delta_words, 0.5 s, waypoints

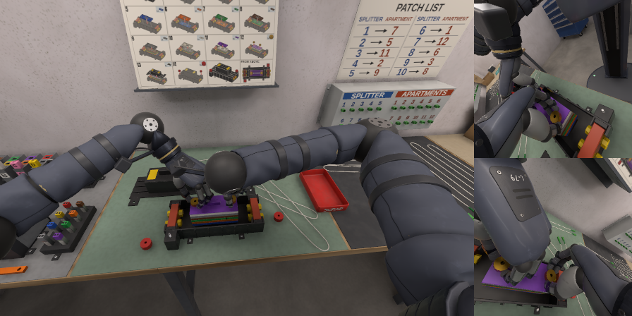R -14 419 345, -1 100 0, 20 0 98, 20, tips 14 29 125, 24 63 125, 6 64 125, -10 41 66, -21 39 59. L -115 419 337, 1 100 -1, -93 1 37, 20, tips 15 -29 124, 24 -65 125, 6 -64 125, -10 -40 66, -21 -38 59. Base. Head -20 39. Camera 517, 0 63 78, 100 0 0

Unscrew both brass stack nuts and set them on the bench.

R right 1 near 1 ccw 44 close 18t502518494i498490497m500493497r500500496l500500497 L left 1 up 1 near 1 ccw 45 tipleft 1 close 18t501483494i498509498m500509496r500500497l501500497 B500500500
